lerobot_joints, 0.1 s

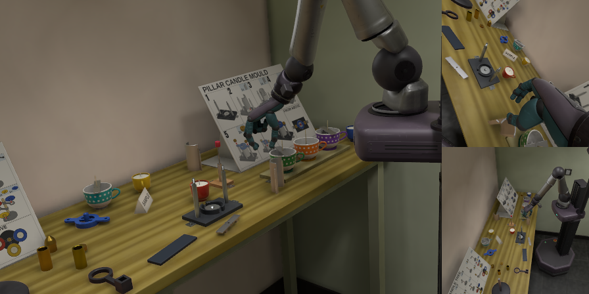R joints -23 27 -39 137 120 31 -131, 422 -30 154, -1 -1 -100, 99 14 -1, 29, tips 15 24 124, 24 69 125, 7 69 125, -10 40 66, -22 39 59. Torso joints 797. Base. Camera -2 1327 590, 36 -89 -29, -93 -35 -10
{"j1.pos": -22.5, "j2.pos": 27.2, "j3.pos": -39.2, "j4.pos": 136.6, "j5.pos": 120.4, "j6.pos": 30.5, "j7.pos": -131.4, "grip.pos": 31, "thumb_x.pos": 14.6, "thumb_y.pos": 24.5, "thumb_z.pos": 124.2, "index_x.pos": 23.9, "index_y.pos": 68.7, "index_z.pos": 125.5, "middle_x.pos": 6.5, "middle_y.pos": 68.8, "middle_z.pos": 125.1, "ring_x.pos": -9.8, "ring_y.pos": 40.3, "ring_z.pos": 65.9, "little_x.pos": -21.7, "little_y.pos": 39.4, "little_z.pos": 59.3, "t1.pos": 796.6, "forward.pos": 0.0, "left.pos": 0.0, "turn_left.pos": 0.0}

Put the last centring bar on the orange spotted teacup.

{"j1.pos": -40.5, "j2.pos": 28.7, "j3.pos": -38.7, "j4.pos": 135.6, "j5.pos": 142.0, "j6.pos": 20.5, "j7.pos": -131.7, "grip.pos": 31, "thumb_x.pos": 14.7, "thumb_y.pos": 24.5, "thumb_z.pos": 124.2, "index_x.pos": 23.9, "index_y.pos": 68.8, "index_z.pos": 125.5, "middle_x.pos": 6.5, "middle_y.pos": 68.7, "middle_z.pos": 125.1, "ring_x.pos": -9.8, "ring_y.pos": 40.5, "ring_z.pos": 66.0, "little_x.pos": -21.6, "little_y.pos": 38.8, "little_z.pos": 58.5, "t1.pos": 796.5, "forward.pos": 0.0, "left.pos": 0.0, "turn_left.pos": 0.0}
